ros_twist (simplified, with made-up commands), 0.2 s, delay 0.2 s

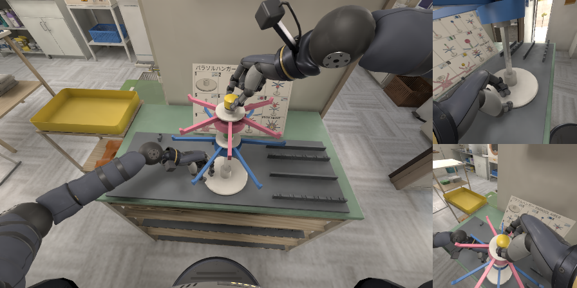R 470 -36 371, -9 50 -86, 98 19 1, 18, tips 15 24 125, 15 68 126, 6 45 63, -10 43 56, -22 42 51. L 455 32 40, -28 -44 -85, -65 74 -17, 14, tips 16 -28 124, 23 -57 124, 6 -58 124, -10 -40 63, -21 -39 57. Base. Head 0 51. Camera 125 1 628, 63 0 -78, 0 -100 0

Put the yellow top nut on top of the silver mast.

right_twist: {linear: {x: 0.000, y: 0.001, z: 0.030}, angular: {x: 0.00, y: 0.00, z: 0.00}}
right_gripper: {position: 0.038}
right_thumb: {thumb_x: -0.004, thumb_y: -0.048, thumb_z: 0.000}
right_index: {index_x: -0.004, index_y: 0.058, index_z: 0.000}
right_middle: {middle_x: 0.000, middle_y: -0.005, middle_z: 0.025}
right_ring: {ring_x: 0.001, ring_y: -0.009, ring_z: 0.021}
right_little: {little_x: -0.004, little_y: 0.001, little_z: 0.015}
left_twist: {linear: {x: 0.000, y: 0.000, z: 0.000}, angular: {x: 0.00, y: 0.00, z: 0.00}}
left_gripper: {position: 0.000}
left_thumb: {thumb_x: 0.000, thumb_y: 0.000, thumb_z: 0.000}
left_index: {index_x: 0.000, index_y: 0.000, index_z: 0.000}
left_middle: {middle_x: 0.000, middle_y: 0.000, middle_z: 0.000}
left_ring: {ring_x: 0.000, ring_y: -0.005, ring_z: -0.002}
left_little: {little_x: 0.000, little_y: 0.000, little_z: 0.000}
cmd_vel: {linear: {x: 0.000, y: 0.000}, angular: {z: 0.00}}
head: {pan: 0.00, tilt: 0.00}
